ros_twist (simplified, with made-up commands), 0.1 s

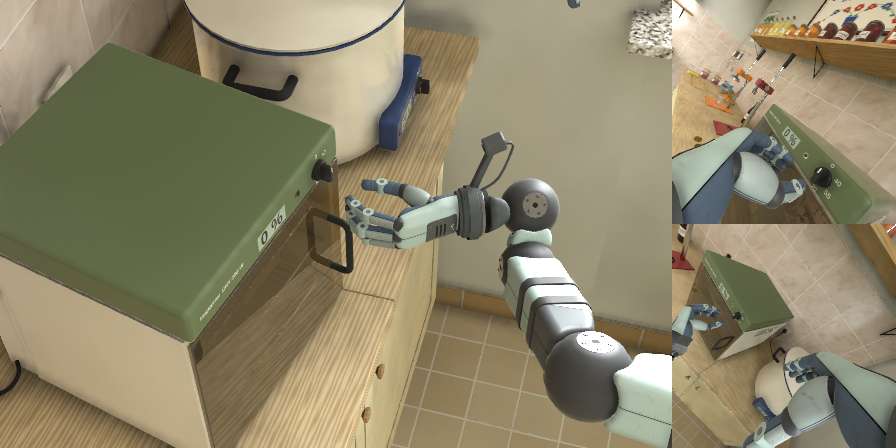R 514 -230 487, 0 0 -100, 100 0 0, 81, tips 13 -10 103, 18 89 104, 3 90 105, -11 90 102. L 663 -30 309, 96 -27 0, -27 -96 -3, 22, tips 13 -22 104, 18 -57 106, 4 -57 105, -10 -57 102. Camera 407 827 1312, 21 -61 -76, -96 -29 -3

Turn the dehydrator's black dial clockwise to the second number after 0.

right_twist: {linear: {x: 0.000, y: 0.000, z: 0.000}, angular: {x: 0.00, y: 0.00, z: 0.00}}
right_gripper: {position: 0.081}
right_thumb: {thumb_x: 0.000, thumb_y: 0.000, thumb_z: 0.000}
right_index: {index_x: 0.000, index_y: 0.000, index_z: 0.000}
right_middle: {middle_x: 0.000, middle_y: 0.000, middle_z: 0.000}
right_ring: {ring_x: 0.000, ring_y: 0.000, ring_z: 0.000}
left_twist: {linear: {x: 0.000, y: 0.000, z: 0.000}, angular: {x: 0.00, y: 0.00, z: 0.00}}
left_gripper: {position: 0.022}
left_thumb: {thumb_x: 0.000, thumb_y: 0.000, thumb_z: 0.000}
left_index: {index_x: 0.000, index_y: 0.000, index_z: 0.000}
left_middle: {middle_x: 0.000, middle_y: 0.000, middle_z: 0.000}
left_ring: {ring_x: 0.000, ring_y: 0.000, ring_z: 0.000}
